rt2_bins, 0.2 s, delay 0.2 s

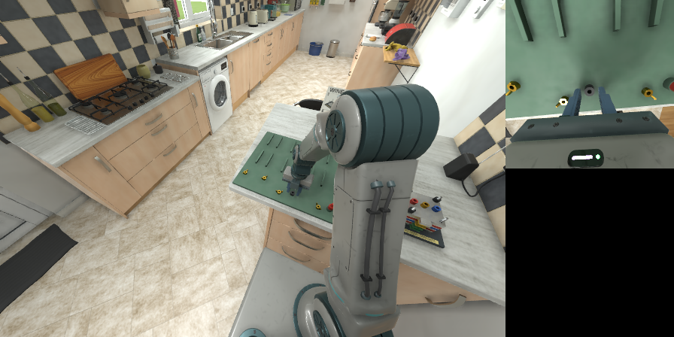R 437 190 39, 0 -1 -100, -3 -100 1, 33. Base. Camera -6 183 670, 59 27 -76, 42 -91 0

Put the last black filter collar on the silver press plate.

0 128 128 128 128 128 128 179 128 128 128
